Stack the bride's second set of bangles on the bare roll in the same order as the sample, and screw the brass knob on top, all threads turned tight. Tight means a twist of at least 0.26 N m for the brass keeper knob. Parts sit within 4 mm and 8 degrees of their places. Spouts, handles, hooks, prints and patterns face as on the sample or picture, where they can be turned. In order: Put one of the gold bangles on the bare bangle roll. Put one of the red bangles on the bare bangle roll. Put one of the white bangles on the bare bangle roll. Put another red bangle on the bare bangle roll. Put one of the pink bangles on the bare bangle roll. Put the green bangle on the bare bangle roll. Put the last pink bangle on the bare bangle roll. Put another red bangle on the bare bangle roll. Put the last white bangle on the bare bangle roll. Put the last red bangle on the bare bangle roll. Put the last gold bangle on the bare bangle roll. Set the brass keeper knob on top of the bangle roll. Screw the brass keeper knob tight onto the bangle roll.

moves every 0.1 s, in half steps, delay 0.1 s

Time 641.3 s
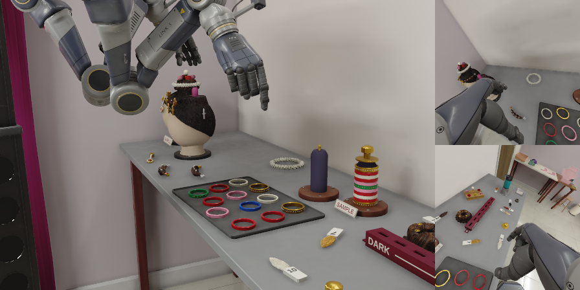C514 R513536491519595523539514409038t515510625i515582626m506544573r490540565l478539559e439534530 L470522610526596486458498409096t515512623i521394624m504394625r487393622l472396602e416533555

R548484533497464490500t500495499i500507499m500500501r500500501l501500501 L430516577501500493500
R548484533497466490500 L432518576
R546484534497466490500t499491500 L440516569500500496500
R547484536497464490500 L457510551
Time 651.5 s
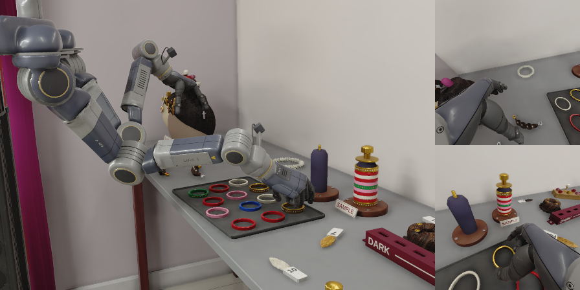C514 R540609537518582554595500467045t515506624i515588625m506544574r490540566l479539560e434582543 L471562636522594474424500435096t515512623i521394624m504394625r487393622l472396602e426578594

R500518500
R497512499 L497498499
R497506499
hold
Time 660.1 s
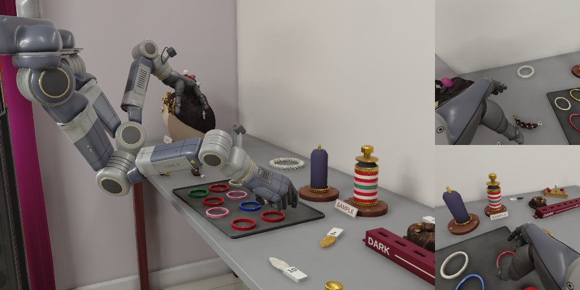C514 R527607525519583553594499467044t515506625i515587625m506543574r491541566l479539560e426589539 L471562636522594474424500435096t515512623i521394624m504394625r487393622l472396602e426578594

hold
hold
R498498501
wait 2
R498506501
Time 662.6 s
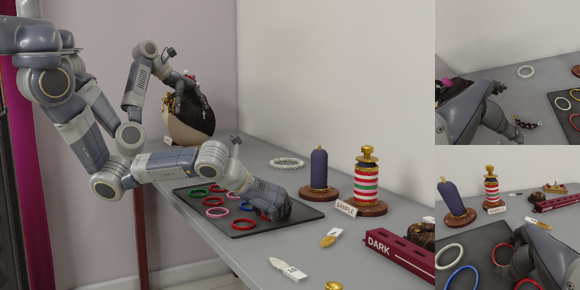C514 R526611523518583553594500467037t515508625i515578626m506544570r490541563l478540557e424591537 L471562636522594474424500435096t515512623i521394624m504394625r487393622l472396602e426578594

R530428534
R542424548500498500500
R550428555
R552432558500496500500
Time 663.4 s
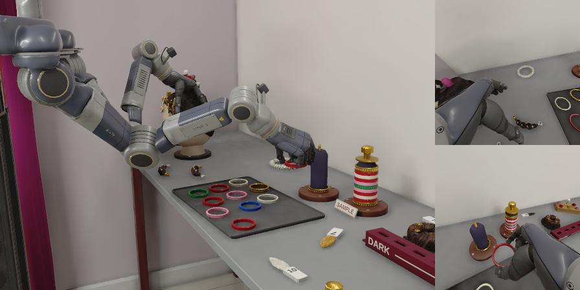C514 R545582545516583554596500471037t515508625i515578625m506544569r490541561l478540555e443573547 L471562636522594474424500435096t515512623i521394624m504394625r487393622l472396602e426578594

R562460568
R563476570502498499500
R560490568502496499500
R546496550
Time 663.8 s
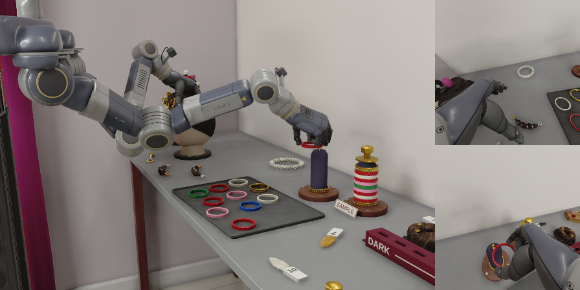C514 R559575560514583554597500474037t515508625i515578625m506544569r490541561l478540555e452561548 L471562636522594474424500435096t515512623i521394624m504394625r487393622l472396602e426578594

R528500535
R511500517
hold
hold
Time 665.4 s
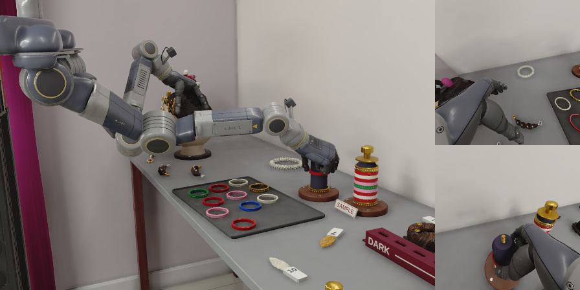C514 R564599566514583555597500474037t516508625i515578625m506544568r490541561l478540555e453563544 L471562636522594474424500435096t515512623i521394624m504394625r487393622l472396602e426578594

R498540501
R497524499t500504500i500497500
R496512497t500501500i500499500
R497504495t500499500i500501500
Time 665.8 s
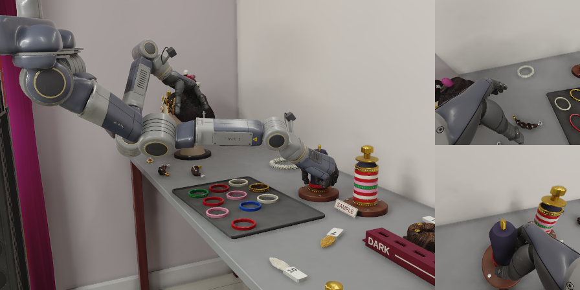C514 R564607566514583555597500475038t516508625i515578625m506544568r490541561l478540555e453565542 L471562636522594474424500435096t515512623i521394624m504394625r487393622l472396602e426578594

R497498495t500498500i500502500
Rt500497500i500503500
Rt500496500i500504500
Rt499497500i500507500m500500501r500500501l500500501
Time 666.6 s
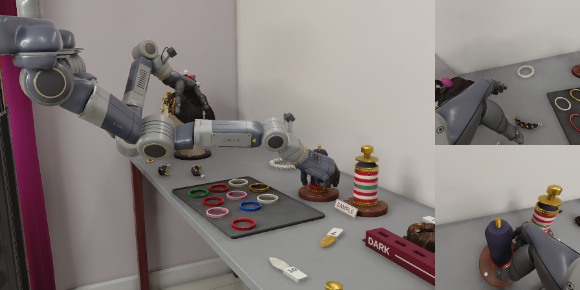C514 R563606563514583554597500474045t515505625i515587625m506543572r490540563l478540557e452566542 L471562636522594474424500435096t515512623i521394624m504394625r487393622l472396602e426578594

R423492467500498500500m500500502r500500502
R402496479
R395502491500498500500r500500501l501499501
R393506497e414556506
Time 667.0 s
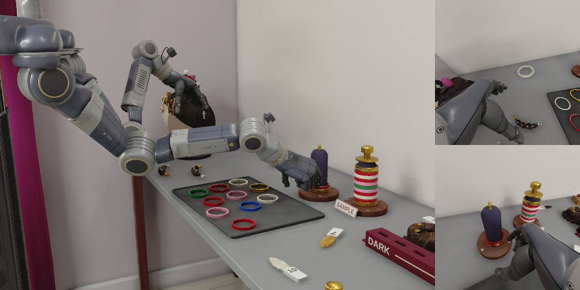C514 R547605557515583554597499475045t515506625i515587625m506543574r490540566l478540558e440577545 L471562636522594474424500435096t515512623i521394624m504394625r487393622l472396602e426578594

R400508496501496502500e418548497
R423506497l500499501
R450504500
R475504500 L499500498
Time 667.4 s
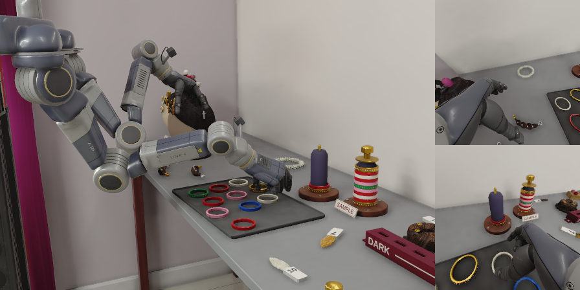C514 R528606556514583555597500476045t515506625i515587625m506543574r490540566l478539559e423588544 L471562636522594474424500435096t515512623i521394624m504394625r487393622l472396602e426578594

R491502500
hold
hold
R497506499
R497514499
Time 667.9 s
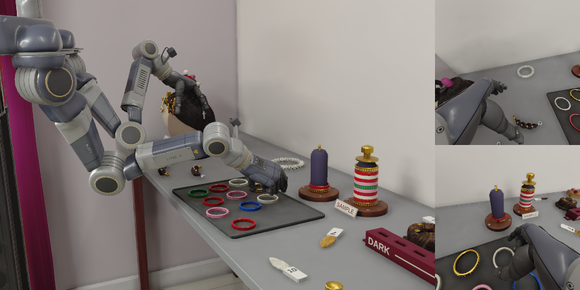C514 R526607557513582555597500476045t515506625i515587625m506543574r490540566l478539560e420589543 L471562636522594474424500435096t515512623i521394624m504394625r487393622l472396602e426578594

R498522501
R498524501
R498520501
R497512499t500503500i501495500
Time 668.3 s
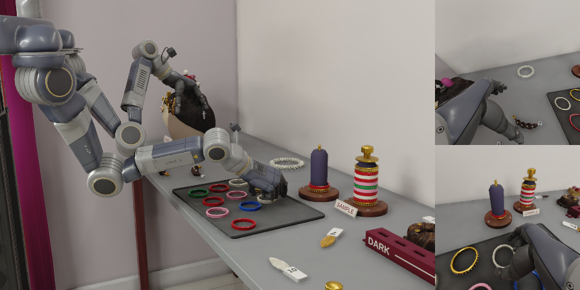C514 R526611557513583555597501477045t515506625i515587625m506543574r490540566l478539560e419590542 L471562636522594474424500435096t515512623i521394624m504394625r487393622l472396602e426578594

R497506499
R497504499t500503500i500494500
Rt500503500i500495500
Rt499503500i499495500
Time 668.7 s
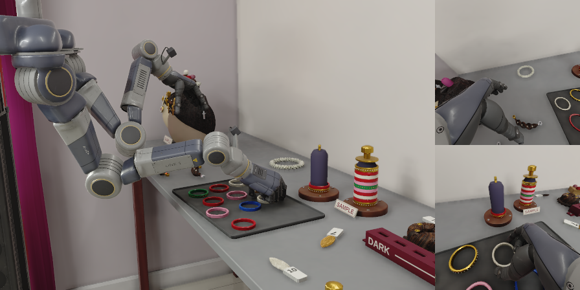C514 R526613557513582555597500477040t516507625i515582625m506543574r490540566l478539560e418591542 L471562636522594474424500435096t515512623i521394624m504394625r487393622l472396602e426578594

Rt499504500i500495500
Ri500495500
Rt499500500i500499500
Rt499504500i500496500m500500498r500500499l501501499
Rm500500497r500500497l501501498
Rm500500497l501500497
R498500501i500495500m500500497r500500497l500500497
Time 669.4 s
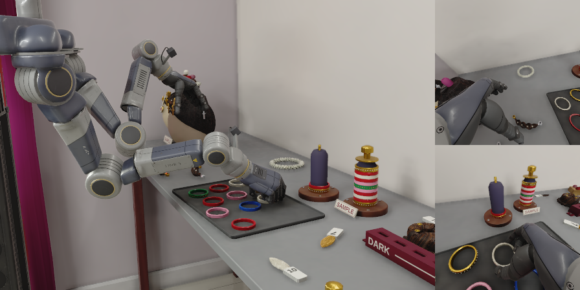C514 R526613557513582555597500476038t516509625i515579625m506543572r490540564l479540558e418591542 L471562636522594474424500435096t515512623i521394624m504394625r487393622l472396602e426578594

R500488500
R500470500
R513440502t500505500m500500498r500501499l500501499
R526418506
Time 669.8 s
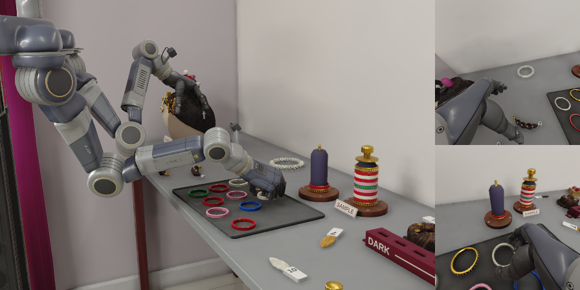C514 R527609557513583555597501477037t515509625i515578626m506543570r490540562l479540556e419590542 L471562636522594474424500435096t515512623i521394624m504394625r487393622l472396602e426578594

R537412509
R545412512500502500500e564444533
R550412512e565438531
R552414512
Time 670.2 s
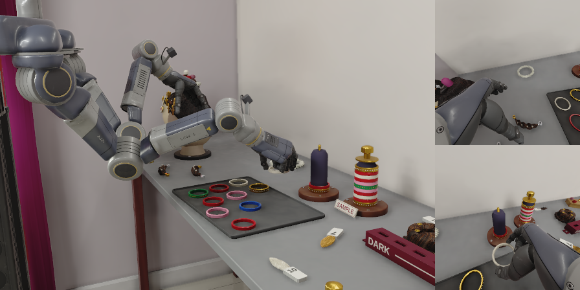C514 R536590559513582555597500476037t515509625i515578626m506544568r490541561l478540555e431581549 L471562636522594474424500435096t515512623i521394624m504394625r487393622l472396602e426578594

R565426515
R576442518499502498500
R584466520
R584486520t501505500r500501499
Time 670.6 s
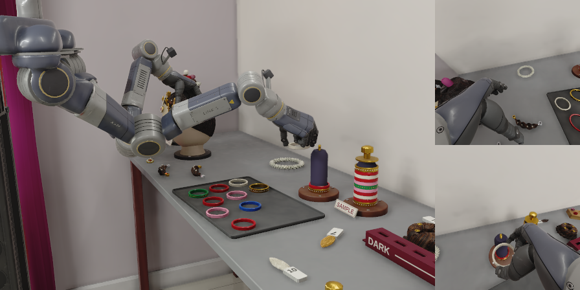C514 R551576563514583554597500475037t515509625i515578626m506544568r490541561l478540555e445566551 L471562636522594474424500435096t515512623i521394624m504394625r487393622l472396602e426578594

R566498516502502499500
R540500510
R516500505
R504500503
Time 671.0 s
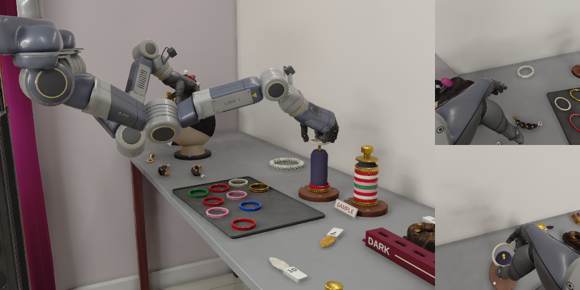C514 R564575566514583555597501475037t516509625i515578626m506544568r490542561l478540555e455556547 L471562636522594474424500435096t515512623i521394624m504394625r487393622l472396602e426578594

R498500501
hold
hold
hold
R497508499
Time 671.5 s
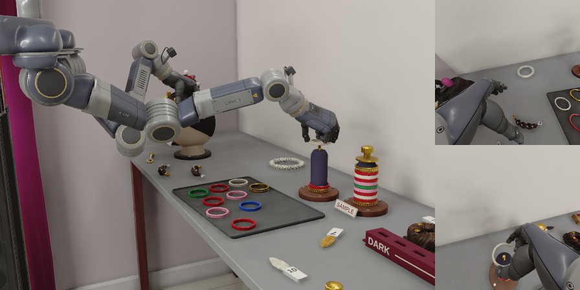C514 R564575566514582555597500474037t516509625i515578626m506544568r490542561l478540555e456556547 L471562636522594474424500435096t515512623i521394624m504394625r487393622l472396602e426578594

R498520501
R498536501
R497548499
R496554497
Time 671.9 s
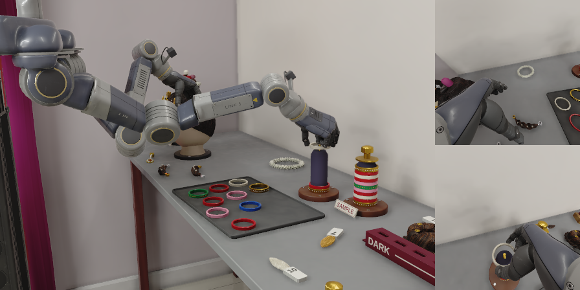C514 R564580566514582555597500474037t516509625i515578626m506544568r490542561l478540555e455558546 L471562636522594474424500435096t515512623i521394624m504394625r487393622l472396602e426578594

R499554498
R499556498
R497560499
R497558499
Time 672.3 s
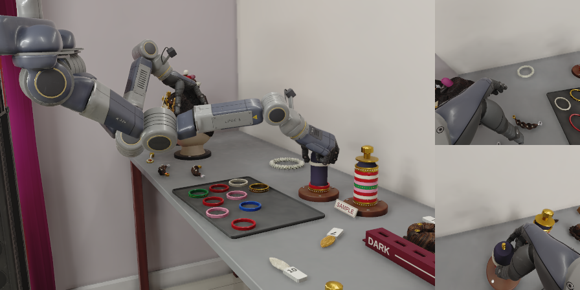C514 R564592566514582555597500475037t516509625i515578626m506544568r490542561l478540555e454562544 L471562636522594474424500435096t515512623i521394624m504394625r487393622l472396602e426578594

R497552499e497508495
R497536499
R497520499t500503500i500497500
R496510497t500501500i500499500
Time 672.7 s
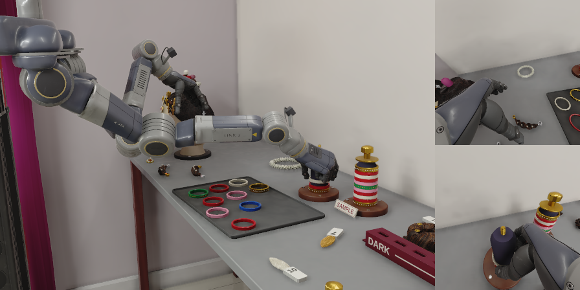C514 R564603566514582555597500475037t516509625i515578626m506544568r490542561l478540555e453565543 L471562636522594474424500435096t515512623i521394624m504394625r487393622l472396602e426578594

R497502495t500499500i500501500
Rt500498500i500502500
Rt500497500i500503500
Rt500496500i500505500
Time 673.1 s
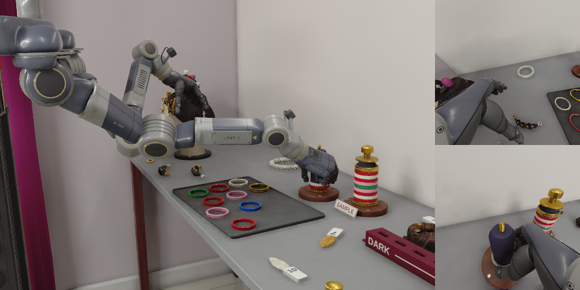C514 R564605566514582555597500475039t516507625i515580626m506544568r490542561l478540555e453565542 L471562636522594474424500435096t515512623i521394624m504394625r487393622l472396602e426578594

R497498499i500508500m500500503r500500502l500500502
R496498497t499500500i500506500m500500504r500498503
R490496482t499502500m500500505r500498503
R482494467r500499503l500500502
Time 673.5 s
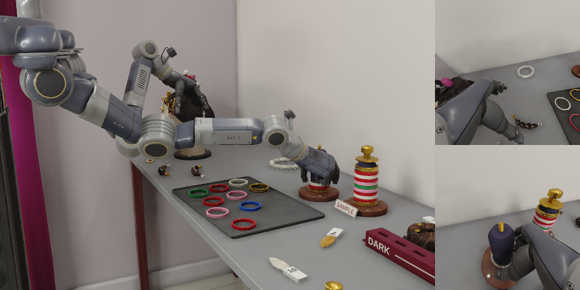C514 R564605565514582555597500474046t516504625i515587626m506543571r490541562l478540557e452565542 L471562636522594474424500435096t515512623i521394624m504394625r487393622l472396602e426578594

R454492457500498500500m500500502
R423494455498496501500
R402498471498496501500r500500501l501499501
R390500491500494500500
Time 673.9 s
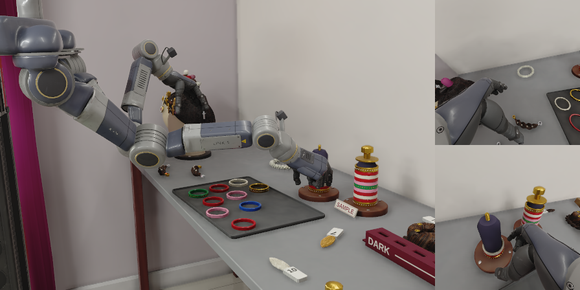C514 R555604557514583554597500475045t515506625i515588626m506543574r490540565l478540558e445573543 L471562636522594474424500435096t515512623i521394624m504394625r487393622l472396602e426578594

R386504501500494500500
R386504501498494501500e413552495
R388504500498494501500e412546484
R387504498499494503500e410546469
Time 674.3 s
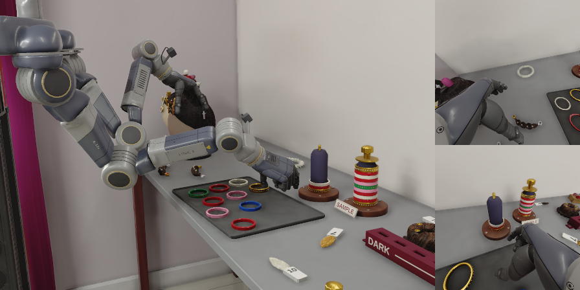C514 R531604555512583554598499479045t515506625i515588626m506543574r490540566l479539559e426587544 L471562636522594474424500435096t515512623i521394624m504394625r487393622l472396602e426578594

R385506499499494503500
R386506501499494503500
R388508500
R394508499500496500500
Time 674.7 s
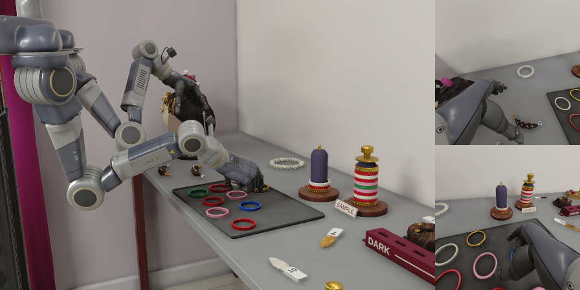C514 R507605555510584553598500482045t515506625i515588626m506543574r490540566l479539559e405597532 L471562636522594474424500435096t515512623i521394624m504394625r487393622l472396602e426578594

R419506498500496500500
R447504499501496502500
R474502503
R490500503
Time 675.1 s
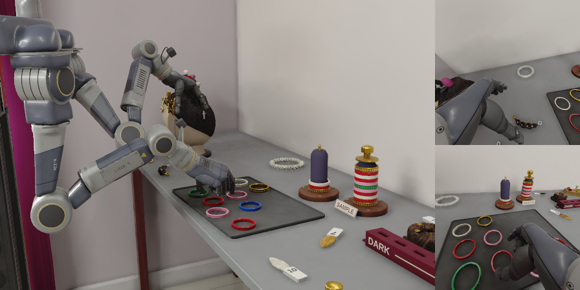C514 R490607554509584553599499485045t515506625i515588626m506543574r490540566l479539559e393601509 L471562636522594474424500435096t515512623i521394624m504394625r487393622l472396602e426578594

hold
hold
R497508499
R497516499
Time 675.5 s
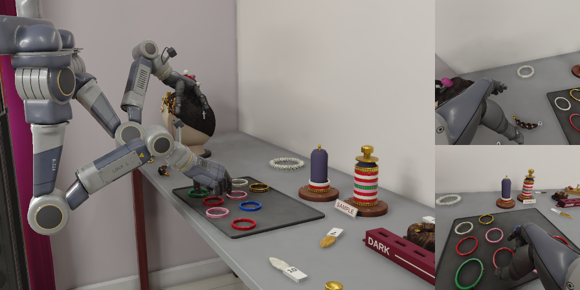C514 R489607555508584554599500485045t515506625i515588626m506543574r490540566l479539559e392601507 L471562636522594474424500435096t515512623i521394624m504394625r487393622l472396602e426578594

R497522499
R497524499
R497520499
R498514501t500502500i500499500
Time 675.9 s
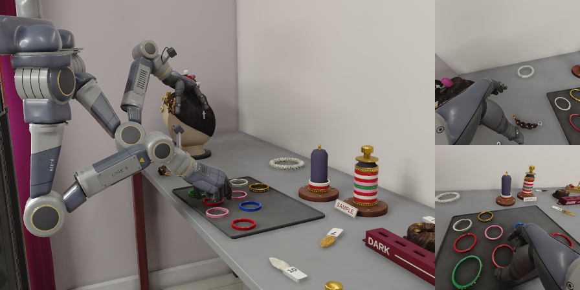C514 R488611554508584554599500485045t515506625i515588626m506543574r490540566l479539559e391600503 L471562636522594474424500435096t515512623i521394624m504394625r487393622l472396602e426578594

R498506501t500503500i500498500
R498504501
Rt500503500i500497500
hold
Rt499503500
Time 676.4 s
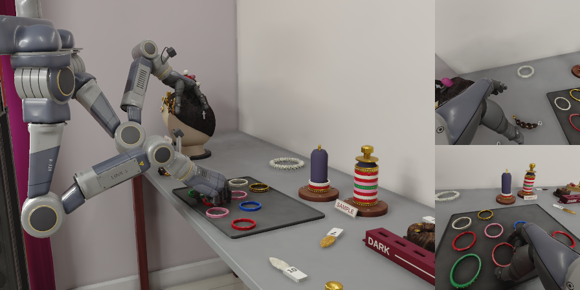C514 R488613554508584554599500485043t516507625i515586626m506543574r490540566l479539559e391600502 L471562636522594474424500435096t515512623i521394624m504394625r487393622l472396602e426578594

Rt499504500i500497500
hold
Ri500497500
Rt499504500i500497500
Ri500496500
Rt499499500
Ri500496500
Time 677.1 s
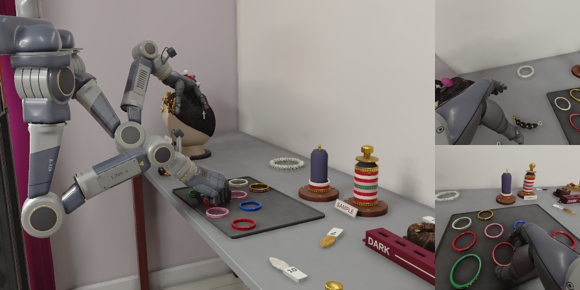C514 R488613555508584554599500485039t516509625i515583626m506543574r490540566l479539559e391600502 L471562636522594474424500435096t515512623i521394624m504394625r487393622l472396602e426578594

Ri500496500
Ri500496500
Ri500495500
hold
Ri500495500
R497500499t499504500i500496499
R497486499t499505500m500500497r500501498l500500498
R503466501t499506500r500500497
